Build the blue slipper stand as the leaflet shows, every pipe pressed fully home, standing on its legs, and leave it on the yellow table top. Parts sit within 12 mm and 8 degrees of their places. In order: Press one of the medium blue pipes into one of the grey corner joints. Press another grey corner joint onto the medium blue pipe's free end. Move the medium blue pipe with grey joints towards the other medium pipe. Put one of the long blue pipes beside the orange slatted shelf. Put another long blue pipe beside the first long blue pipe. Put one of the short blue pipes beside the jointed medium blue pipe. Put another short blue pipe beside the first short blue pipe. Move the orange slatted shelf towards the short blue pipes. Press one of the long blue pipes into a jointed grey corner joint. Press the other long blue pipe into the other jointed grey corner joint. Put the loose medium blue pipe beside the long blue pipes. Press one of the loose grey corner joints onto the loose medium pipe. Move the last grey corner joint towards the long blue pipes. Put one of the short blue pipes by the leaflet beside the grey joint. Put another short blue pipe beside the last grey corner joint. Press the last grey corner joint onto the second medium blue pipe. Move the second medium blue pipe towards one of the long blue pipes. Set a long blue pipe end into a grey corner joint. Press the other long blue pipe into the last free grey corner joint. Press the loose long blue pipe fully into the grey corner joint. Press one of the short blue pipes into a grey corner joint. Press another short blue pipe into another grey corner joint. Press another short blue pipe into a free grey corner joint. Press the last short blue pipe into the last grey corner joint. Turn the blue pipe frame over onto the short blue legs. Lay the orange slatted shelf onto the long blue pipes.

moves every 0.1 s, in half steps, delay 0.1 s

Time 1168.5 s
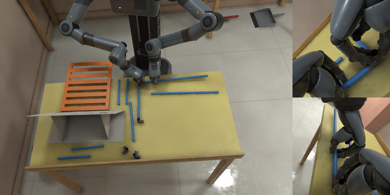C560 R471810461500600499591499458008t517535623i525560624m506558625r486542556e375755520 L495812461507600500501500600007t517466623i524443624m506443624r487458557e570718479

L501510501499500516500
L504506501501500511500t501481493r500499500
L501502501
hold
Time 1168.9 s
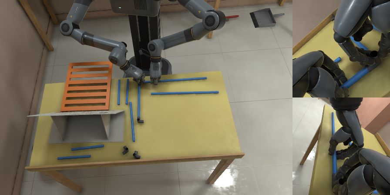C560 R471810461500600499591499458008t517535623i525560624m506558625r486542556e375755520 L495813461499600500501500600007t516466623i524443624m506443624r486457557e573718482

hold
R500504500t502521492i499489496m500490496 L499500499500502500500t503478491i499510496m500510495
R500506500t503527488i499486494m500487493 L496500499t504472488i499514495m500513494
Rt503528487i499485494 L494500497500502500500t504471487i499514494m500513493
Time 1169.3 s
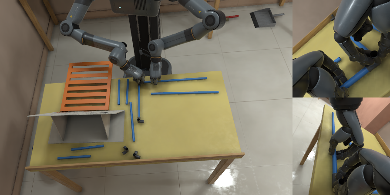C560 R471810461500600499591499458008t517535623i525560624m506558624r486542556e375755520 L495813461499600500502500600006t516466623i524442624m506443624r486457557e573718482

R499508501 L491500498500504500500t504471487i499515494m500514493e494498495
R500510500m500486494 L491500498e491496492
R501510501 L491500498500502500500
Rm500487494 L487500499
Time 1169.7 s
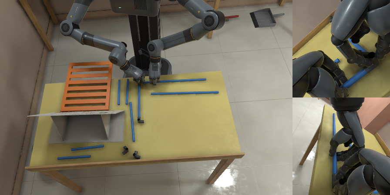C560 R471810461500600499591499458007t516534623i525559624m506557624r486542556e375755520 L494813461500600500503500600006t516465623i524443624m506443624r486457557e571718481

R504510501 L484500499
L484500499
Rt504530487i499488495m500489495
R506508503503500500500 L487500499
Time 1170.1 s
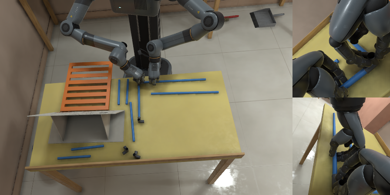C560 R471810461500600499591500458007t516533623i524557623m506556624r486542556e375755520 L493813461500600500503500600006t515465623i524443624m506443624r486457557e571718480

hold
hold
L492500500
R503508503 L497500500
R500506503 L503498500
